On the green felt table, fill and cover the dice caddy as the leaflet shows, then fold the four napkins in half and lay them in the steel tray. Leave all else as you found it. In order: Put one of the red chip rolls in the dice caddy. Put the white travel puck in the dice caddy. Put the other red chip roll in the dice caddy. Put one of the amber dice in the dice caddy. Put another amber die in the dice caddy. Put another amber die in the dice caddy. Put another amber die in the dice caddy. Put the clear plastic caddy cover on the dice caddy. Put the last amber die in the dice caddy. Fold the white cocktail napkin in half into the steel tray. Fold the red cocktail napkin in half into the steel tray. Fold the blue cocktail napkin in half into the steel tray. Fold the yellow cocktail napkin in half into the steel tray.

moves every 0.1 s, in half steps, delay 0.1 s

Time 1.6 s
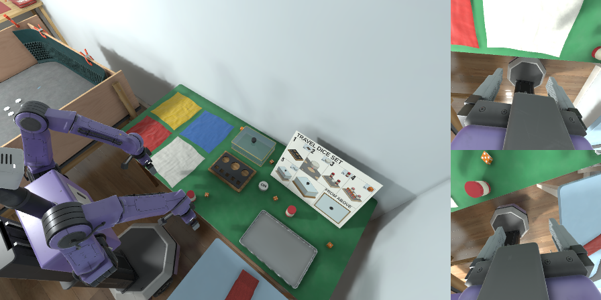C558 R449750319500600500570500428094e397638285 L391753387500600500569500428094e326645380

hold
B504500499
B513500495
B526500490
B540499484
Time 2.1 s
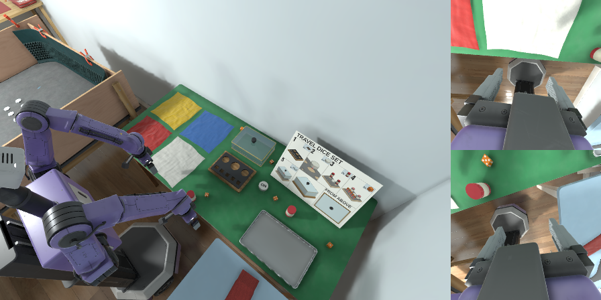C558 R451749320500600500569500428094e399638286 L393753388501600501569500427094e328645382

B551499480
B559499478
B564499477
B566498475
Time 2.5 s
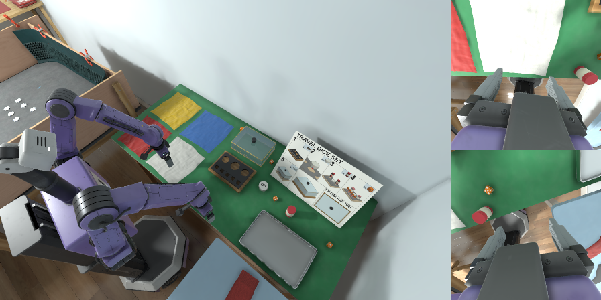C558 R469750328500600500565500424094e412638296 L414754400500600500565500424094e346645395

B565498475
R501500498 B561499478
B554499481
B544499483
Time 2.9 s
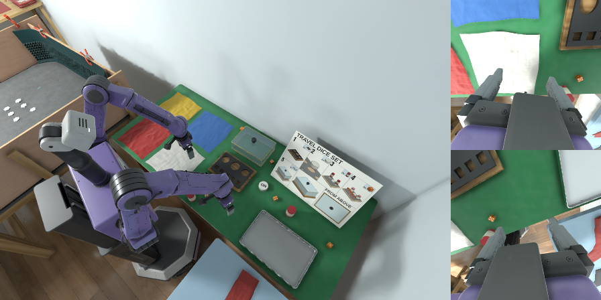C558 R490750336500600500560500420094e431638308 L441754412500600500559500419094e373645412

B533499487
B519500494
hold
hold
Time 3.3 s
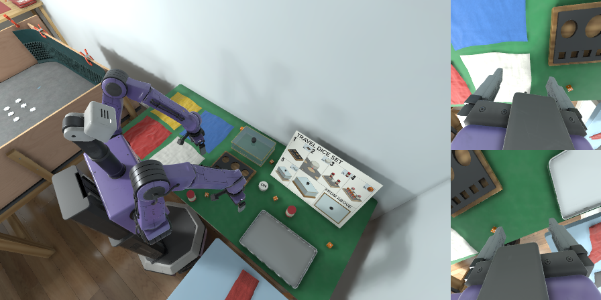C558 R500750339499600500557500418094e442638314 L453754416500600500557500418094e388645420

hold
hold
R503502502
hold
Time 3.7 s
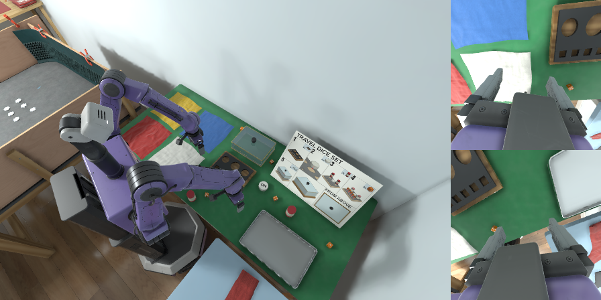C558 R499750339500600500557500418094e442638314 L452753416501600500557500418094e388645420

hold
hold
R509504508500498500500 L496500484500506500500
R524512518500496500495 L495504465500514500495
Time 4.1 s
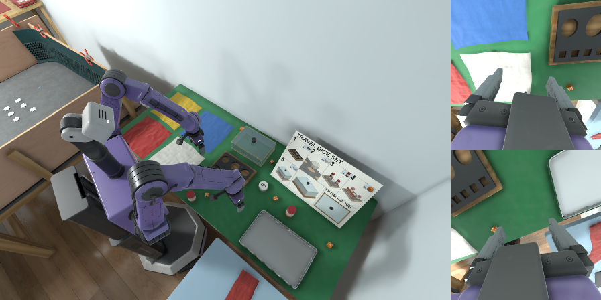C558 R499750339500600500557500418094e442638314 L452753416501600500557500418094e388645420

R541520533500494500500 L493506439500524500500
R555526541500494500497 L491508419500532500494
R565530548500492500500 L487506405500536500500
R569534553501492498496 L486506400499538502497
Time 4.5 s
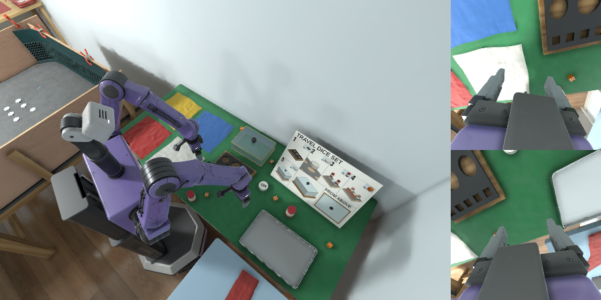C558 R507753345500600500560500420086e449641318 L451755404501600501543500410086e388644417

R571534557501490498500 L484508399499538502500
R571534557501490498497 L484508399497540501496
R573534558501490498500 L484508399498540499500
R572534555501490498497 L485508397498540499497e524510479
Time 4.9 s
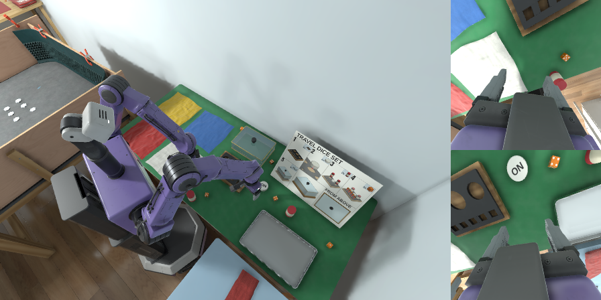C558 R520760355500600500565500424079e462649325 L448756386500600500519500402079e390644410

R571536554501492498500 L486510400499538502500e530516485
R565536551501492498500 L487510405499536502500e538524498
R544526536 L491508435499524502500e537528524
R521512519 Le535532552
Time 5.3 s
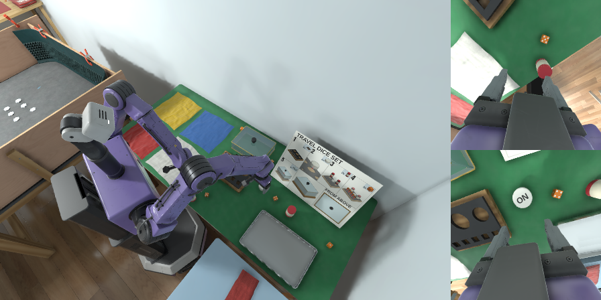C558 R532766364500600500569500427076e472660331 L445758368500600501496501400076e395647407

L497500494e533536572
Le533544576
Le532550573
R503504502 L500504496500502500500e532554564
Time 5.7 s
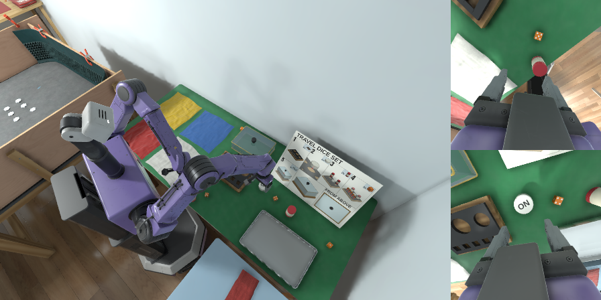C558 R533767366500600500569500428076e474662332 L445758366500600500493500400076e402653417

R520520514 L497516473500510500500e538548526
R535536527500498500500 L495532449500518500500e543540485
R537542528 L495540444500520500500e543536469
R531536522 L500538456500514500500e534530473
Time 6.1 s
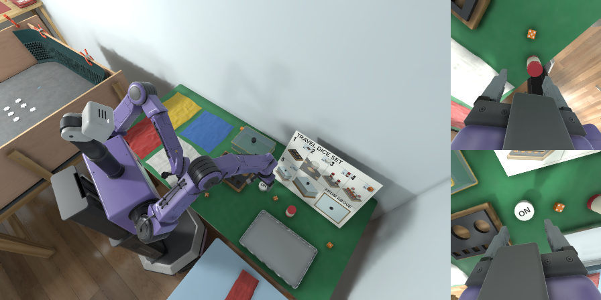C558 R537771369500600500569500428076e477666334 L444761361500600500487500401076e408662424

R516520512 L499524477e520518486
R505508507 Le508508493
hold
hold
